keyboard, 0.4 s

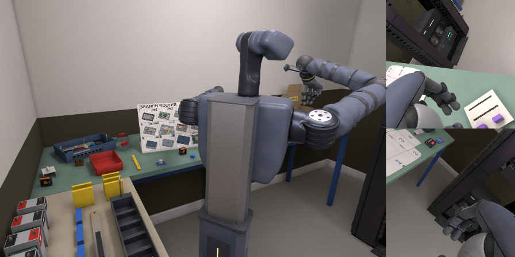R 586 218 1127, -1 100 0, 83 0 56, 29, tips 15 25 124, 24 69 125, 7 69 125, -10 40 66, -21 39 60. L 261 407 1402, 0 100 0, -97 0 24, 17, tips 15 -31 124, 24 -63 126, 7 -63 126, -10 -40 66, -21 -39 60. Base. Camera 547, 0 31 95, 100 -1 0

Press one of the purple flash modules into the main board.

L> f58
